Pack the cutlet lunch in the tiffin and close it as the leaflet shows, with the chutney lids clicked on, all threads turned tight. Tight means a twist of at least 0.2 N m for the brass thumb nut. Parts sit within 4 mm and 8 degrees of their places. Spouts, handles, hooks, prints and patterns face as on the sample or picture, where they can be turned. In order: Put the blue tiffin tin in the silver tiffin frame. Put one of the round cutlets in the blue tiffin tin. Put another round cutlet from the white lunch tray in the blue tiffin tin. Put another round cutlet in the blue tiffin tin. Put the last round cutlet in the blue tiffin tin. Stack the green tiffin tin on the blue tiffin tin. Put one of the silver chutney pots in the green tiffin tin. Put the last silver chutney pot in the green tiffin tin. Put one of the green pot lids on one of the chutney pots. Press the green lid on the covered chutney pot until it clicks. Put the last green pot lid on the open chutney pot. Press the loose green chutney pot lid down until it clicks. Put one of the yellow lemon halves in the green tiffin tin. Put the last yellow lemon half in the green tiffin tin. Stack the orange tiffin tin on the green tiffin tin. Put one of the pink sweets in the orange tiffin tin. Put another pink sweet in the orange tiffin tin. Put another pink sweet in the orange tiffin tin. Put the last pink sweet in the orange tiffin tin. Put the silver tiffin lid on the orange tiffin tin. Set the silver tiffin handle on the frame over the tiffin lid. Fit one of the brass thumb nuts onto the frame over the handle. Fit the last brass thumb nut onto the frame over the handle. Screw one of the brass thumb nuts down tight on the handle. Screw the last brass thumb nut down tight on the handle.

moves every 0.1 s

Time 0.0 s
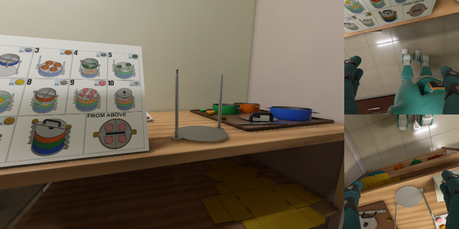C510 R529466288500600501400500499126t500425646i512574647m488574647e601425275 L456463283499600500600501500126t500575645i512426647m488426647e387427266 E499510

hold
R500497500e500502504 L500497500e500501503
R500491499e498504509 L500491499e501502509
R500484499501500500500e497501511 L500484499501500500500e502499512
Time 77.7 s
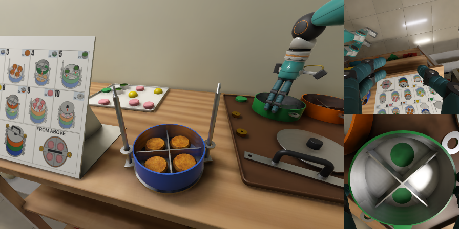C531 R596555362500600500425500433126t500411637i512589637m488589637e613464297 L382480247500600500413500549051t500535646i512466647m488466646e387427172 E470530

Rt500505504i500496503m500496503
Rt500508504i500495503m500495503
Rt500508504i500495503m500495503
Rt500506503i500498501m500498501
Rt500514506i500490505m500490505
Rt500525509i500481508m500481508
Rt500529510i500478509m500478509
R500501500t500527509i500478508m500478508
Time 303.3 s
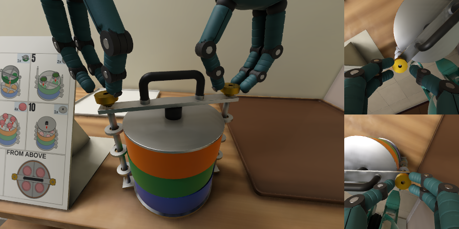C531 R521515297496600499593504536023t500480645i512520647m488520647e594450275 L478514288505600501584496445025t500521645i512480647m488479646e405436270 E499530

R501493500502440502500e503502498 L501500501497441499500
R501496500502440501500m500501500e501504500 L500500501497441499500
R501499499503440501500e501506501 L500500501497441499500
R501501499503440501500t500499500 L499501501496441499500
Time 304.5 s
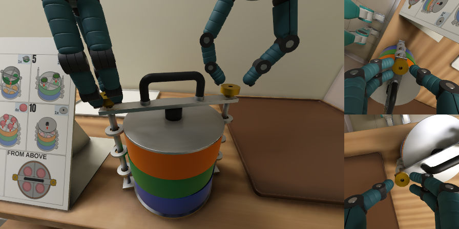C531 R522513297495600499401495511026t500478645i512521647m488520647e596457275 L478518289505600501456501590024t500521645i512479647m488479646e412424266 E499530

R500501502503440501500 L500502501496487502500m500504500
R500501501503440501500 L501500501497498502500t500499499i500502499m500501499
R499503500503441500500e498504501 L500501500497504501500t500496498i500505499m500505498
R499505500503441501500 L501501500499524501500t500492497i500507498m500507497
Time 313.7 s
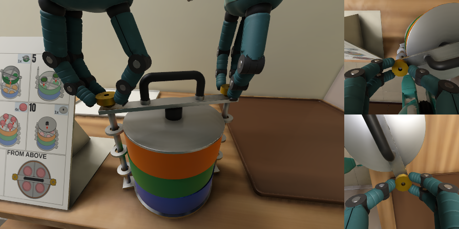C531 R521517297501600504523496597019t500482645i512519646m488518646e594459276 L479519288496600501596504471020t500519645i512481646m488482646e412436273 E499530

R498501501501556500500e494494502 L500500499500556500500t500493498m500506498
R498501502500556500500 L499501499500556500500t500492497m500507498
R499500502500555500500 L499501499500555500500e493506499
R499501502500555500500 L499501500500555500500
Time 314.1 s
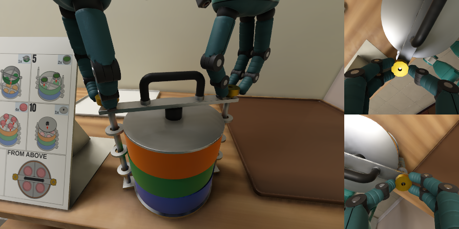C531 R521517297504600502587496549019t500482645i512519646m488518646e591457277 L478519288498600504544504410019t500518645i512481646m488482646e409439273 E499530

R500501502500552500500 L499501500500555500500i500508498
R500500501500533500500t500508497i500492498 L499501500500556500500e492507499
R500501501500512499500t500509496i500491497 L499501500500556500500
L499501500500555500500
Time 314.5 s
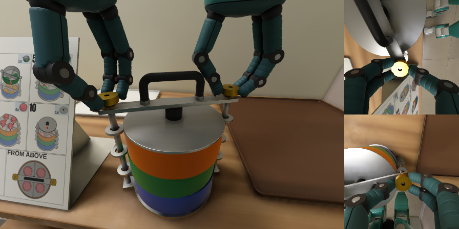C531 R521517297504600500600496501019t500482645i512519647m488518646e590457278 L478519288502600504464505407019t500518645i512481646m488482646e405442272 E499530

Rt500508497 L499501500500555500500e495507500
Rt500509497 L500501501499556501500
L500501500499552501500
L500501500500533500500
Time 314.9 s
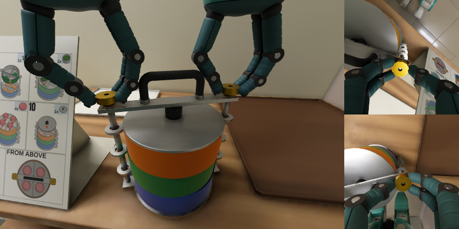C531 R521517297505600500600495501019t500482645i512519646m488518646e590457278 L477518288504600502408504461019t500518645i512481646m488482646e403445272 E499530

hold
hold
hold
L500500499499500500500t500496499i500504499m500503499
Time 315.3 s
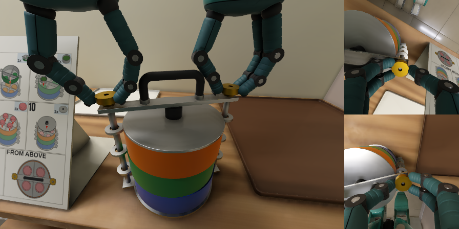C531 R521517297505600500600495502019t500482645i512519646m488518646e590457278 L477518288505600502404505471019t500518645i512481646m488482646e403446272 E499530

L500499499499496500500t500501500i500501500m500501500
L500496499498478499500t500501500i500499500m500499500e500493497
L501493498498458499500t500501500i500499500m500499500e501489496
L501491499498448499500e501488496
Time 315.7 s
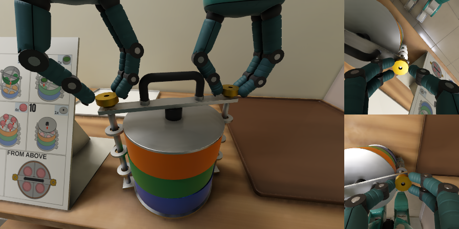C531 R521517297505600500600495502019t500482645i512519646m488518646e590457278 L478517288505600501424505435022t500520645i512480647m488480647e403444272 E499530

Rt500508498i500492498m500495499 L501494499497446499500e501490497
Rt500506498i500493498m500496499 L501496500497446499500t500501500m500499500e502491498
R500500500500500501500t500505498i500495498m500497499 L501498501497446499500e502492498
R501500500500500504500t500502499i500498499m500499499 L500501500497446499500t500501500
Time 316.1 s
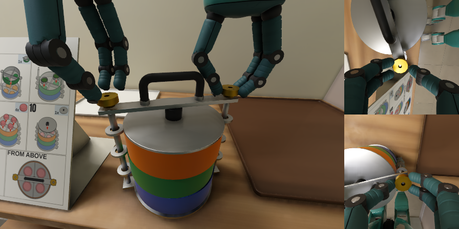C531 R521517297503600500600497502020t500482645i512520646m488518646e591457278 L478515288505600501494501400024t500521645i512480647m488480647e404440271 E499530

R501498501500497506500t500499500i500501500m500501500 L501500500497446499500
R501496500500478506500t500498500i500502500m500502500 L501500500497447499500t500501500i500499500e504491499
R501493500500456506500t500499500e510501496 L501500501497446499500
R501492499501446504500e506500497 L501500501497446499500
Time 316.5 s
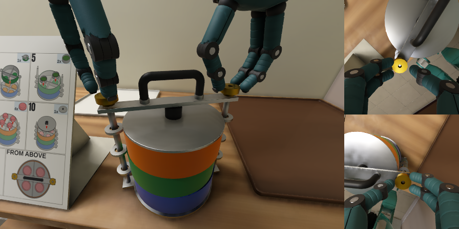C531 R521515297495600499590505543024t500480645i512521646m488520646e595458276 L478515288506600501568497426025t500522645i512479647m488480647e405436270 E499530

R501492500502445502500i500499500e502499498 L501499501497446500500
R501497499502445500500t500499500 L500501501497446500500
R501499499502445500500 L500500501497447499500
R500501499503444501500 L501500501497447499500
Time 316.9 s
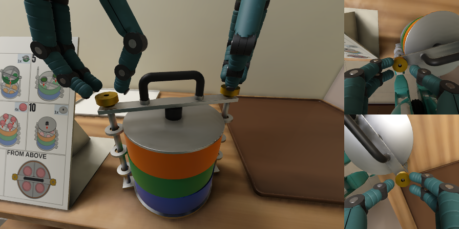C531 R521514297495600499530503595024t500479645i512520646m488520646e596459275 L478515288505600501600495497025t500522645i512479647m488480647e406433269 E499530

R501501500503444501500t500499500 L500500501497446499500e505490497
R502500500502445501500 L500500501497446499500
R501499500502445501500 L500500501497446499500
R500501501503444501500 L499500501497446500500e506489497
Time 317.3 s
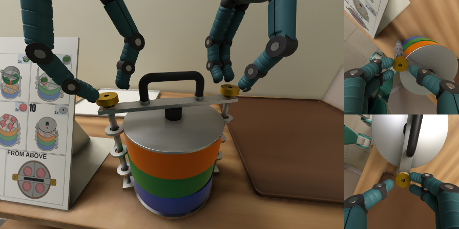C531 R522514297494600499451498587025t500478645i512520646m488520646e596461275 L478515289506600501572496570025t500522645i512479647m488480647e408430268 E499530

R501501501503444500500 L499500501497446500500
R501500501503445500500e500501500 L499501501497446499500
R500500501502445501500 L499503500497447499500
R500500501502444501500 L499505500497447499500
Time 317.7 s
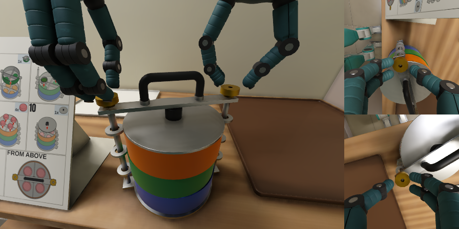C531 R522514297495600499403495523025t500478645i512520646m488520646e596463275 L478516289505600501500499600025t500522645i512479647m488480647e411425266 E499530

R500501501502445501500 L499506500497446500500e510488497
R500500501503445501500 L499506500497446500500
R500500501503444501500 L500505500498450499500t500497500i500504500m500504500
R499500501503444500500 L500504499497469500500t500496500i500505500m500505500
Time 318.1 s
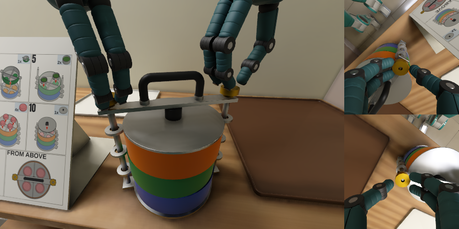C531 R522514298495600499412495453025t500478645i512520646m488520646e596465276 L478518289505600501437502578024t500521645i512480647m488480647e415421265 E499530

R499500501503445500500e498500501 L499501500497488501500i500505500m500499500
R499502501502445501500 L500500501497498501500t500501500i500501500m500501500
R499503500502445501500 L500501500497504501500t500497499i500503499m500504499
R499505500503444501500 L501501500499523501500t500494498i500506498m500507498
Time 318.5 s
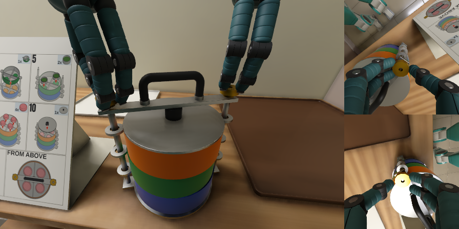C531 R521515298495600499485498401025t500478645i512520646m488520646e595467276 L478519289503600497434505575020t500520645i512482647m488482647e416422266 E499530

R499505500503444501500 L501501501500542501500t500495498i500505498m500504498
R499506500503444501500 L501501501500552501500t500494498i500505498m500504499
R499506500502448500500t500504500i500496500m500497500e498502501 L501501501500554500500e498511506
R499504500500468498500t500505500m500501500 L501501500500554500500
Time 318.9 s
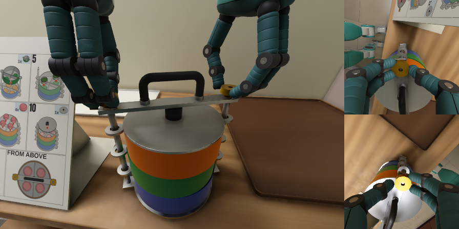C531 R521517298496600499557501418023t500480646i512519647m488520646e595469276 L478519289500600495504505600019t500519645i512482646m488483646e415427269 E499530

R499501500499488495500t500505500i500495500 L501500500500554500500t500494498i500505498
R499501500499498495500t500502499i500499499m500499500 L501501500500553500500m500505498
R499501500499504496500t500505498i500496498m500496499 L501501499501553500500t500493498i500506498e500507504
R500501500499523497500t500508496i500493497m500493498 L502500499501554500500m500506498
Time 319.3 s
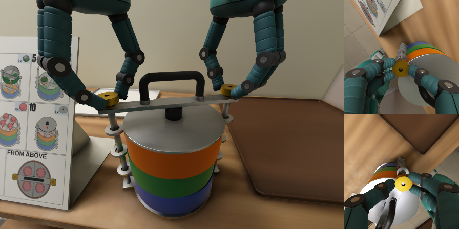C531 R521517298502600497556496417021t500482645i512519646m488520646e592468278 L478519289497600497574504567019t500518645i512482646m488483646e414430271 E499530

R501501500499543499500t500506498i500494498m500495499 L502500499500554500500t500492497i500507498
R502500500500553500500t500506498m500495499 L501501499500554500500
R502500500500555500500t500507497i500494498m500494498e506496497 L501501498500554500500e498506501
R501501500500555500500t500505498i500495499m500495499 L500500498500554500500t500493498m500507498
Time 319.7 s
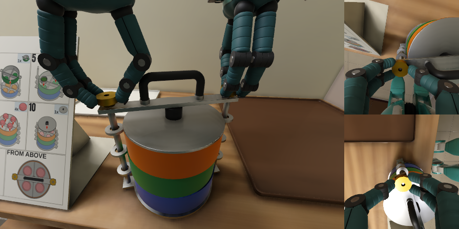C531 R522517298499600496482496402020t500482645i512518646m488519646e593467278 L479519288496600500600504494018t500518644i512482646m488483646e413434272 E499530

R501500499500556500500 L500501498500554500500
R501500499500556500500m500496499 L500501498500554500500e495507501
R501500499500556499500 L500500498500554500500
R501500499500556499500 L499501498500554500500
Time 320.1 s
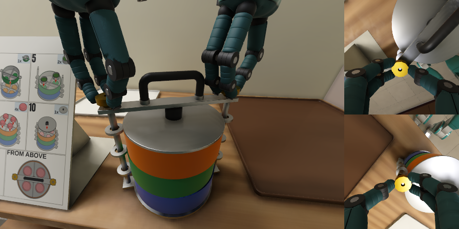C531 R522517298496600497416496446020t500481645i512518646m488519646e595467276 L478519288497600503565504424018t500518645i512482646m488482646e410437273 E499530

R501500499501555500500 L499501499500554500500e493507499
R500501499501555500500 L499501499500554500500
R500501499500556500500e502494499 L499501499500554500500
R500501499500556500500 L499501499500554500500
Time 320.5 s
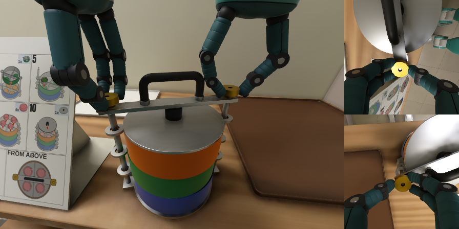C531 R522518297496600501403495525020t500481645i512518646m488519646e596465276 L478519288501600505491505401018t500518645i512482646m488482646e407440272 E499530

R500500499500556500500 L499501500500554500500e494506499
R499500499500555500500t500508498i500495498m500494498 L499501500500553501500
R499500499500555500500i500494498 L499501500500553501500
R499501499500555499500t500506499i500496499m500496499 L499501500499554500500
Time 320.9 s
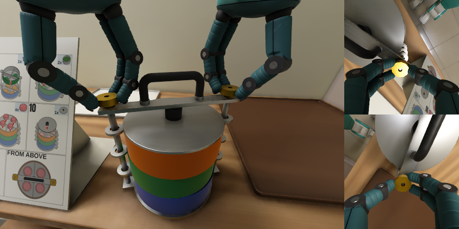C531 R522518297498600504453496588020t500482645i512518646m488519646e596464276 L477519288503600503422505437018t500518645i512482646m488482646e404444272 E499530

R499500500500555499500 L499501500499551500500e496506500
R499500500500556500500t500505498 L500501500500532500500
R499501500501556500500t500506498m500495499e496495502
R499501500501555500500i500495498 L500501499500502500500
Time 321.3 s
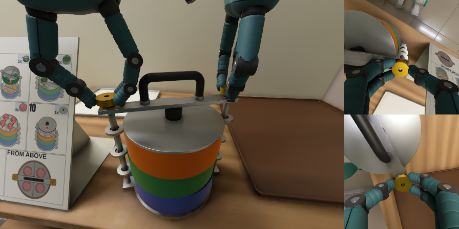C531 R521518297501600504532495595020t500482645i512518646m488519646e594463277 L477519288505600501404505471018t500518645i512482646m488483646e403445272 E499530

R499500501500555500500t500507498m500494498
R499500501500555500500i500494498
R499501501501556499500t500508497
R500500501501556499500e496496501
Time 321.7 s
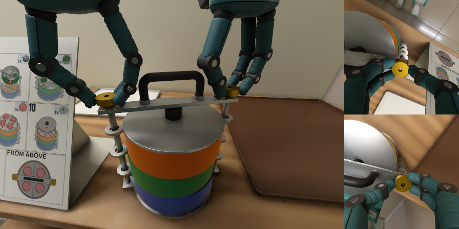C531 R521518297504600502591495541020t500482645i512517646m488519646e591462278 L477519288505600502404505472018t500518645i512482646m488482646e403445272 E499530

R500500501500552500500
R500501501500533500500m500493498
R500501500500512500500
hold
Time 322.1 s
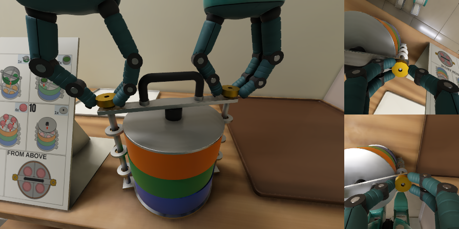C531 R521518297504600500600496503020t500482645i512518646m488519646e591461278 L477519288505600502404505471018t500518645i512482646m488482646e403445272 E499530

Ri500494498
hold
Lt500495498i500506498m500505498
L500500499t500498499i500502499m500502499
L500499499499496500500t500501500i500499500m500499500
L500496499498475499500t500502500i500498500m500498500
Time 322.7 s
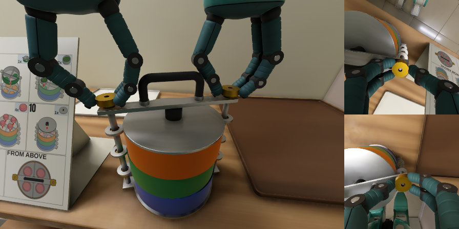C531 R521518297504600500600496503020t500482645i512518646m488519646e591461278 L477519288505600501405505469020t500519645i512481646m488481646e403445272 E499530

L500493499498454499500
L500491499498443499500e501487496
L501493499497441499500e502486496
L501496500497441499500t500501500i500499500m500499500e503489498
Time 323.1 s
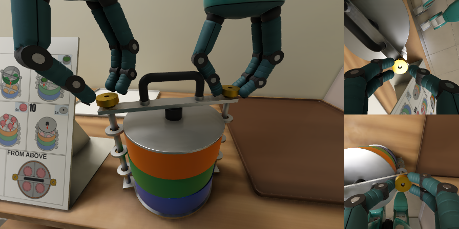C531 R521518297504600500600496503020t500482645i512518646m488519646e591461278 L478516287505600501453503412023t500520645i512480646m488480646e403441271 E499530

Rt500506498i500495498m500495498 L501498501497441499500e503491498
R501499500500500503500t500502500i500498500m500498500 L501500500497441499500
R501498500500496506500t500499500i500501500m500501500 L502499500497441499500
R501496499499476507500t500499500i500502500m500501500 L502501500497442499500t500501501e504491499
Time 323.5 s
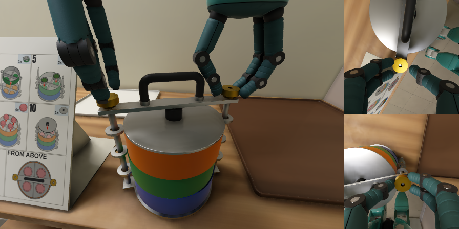C531 R521518297500600500600500505021t500481646i512518646m488520646e593462277 L478516288505600501537499407024t500521645i512479647m488479646e405438270 E499530

R501493499500454506500m500501500 L501500501497442499500
R501492499501443504500m500501500 L500500501497441499500
R500492499502441502500m500499500e502498498 L500499501497441499500e505489497
R501496499503441501500t500499500m500499500 L500500501497441499500
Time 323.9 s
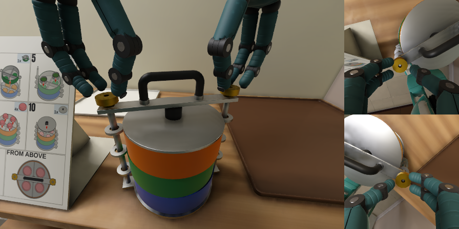C531 R521514297495600499568505573023t500480645i512520646m488520646e596463276 L478515288505600501595496469025t500522646i512479647m488479646e406433269 E499530

R501499500503441501500m500500501 L501500501497441499500
R501501500503441500500t500498500i500501500m500501500 L500501501496442499500e505490497
R501500500503441500500 L499500501497442499500
R501500500502441501500 L499499501497441499500
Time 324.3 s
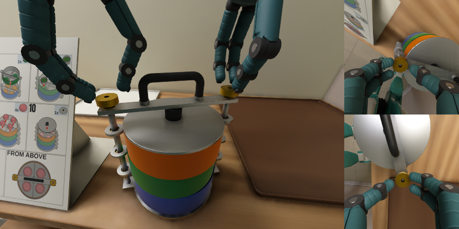C531 R522514297495600500488500599025t500479645i512520646m488520646e596464275 L478516288505600501585495553025t500522646i512479647m488479646e409429267 E499530

R501501500502441501500 L499501500497441499500e506489497
R501500501503441501500 L499501501497441499500
R501500501503441501500e500501500 L499503501496441499500
R500499501503441501500 L499504501497441499500
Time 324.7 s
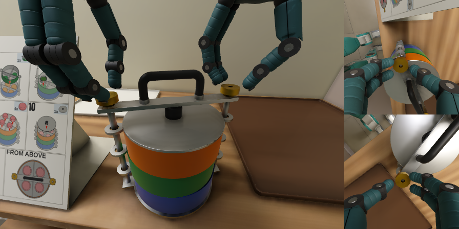C531 R522514297495600499416496554026t500478645i512521646m488521646e596466276 L478516289505600501514498599025t500522646i512479647m488479646e411424266 E499530

R500500501503440500500 L499506500497441499500e511487496
R500502501502440500500 L499507499496442499500
R500500502503441501500 L499505500497445500500t500495500i500504500m500504500
R500500501503441501500 L500503500497465501500t500494500i500505500
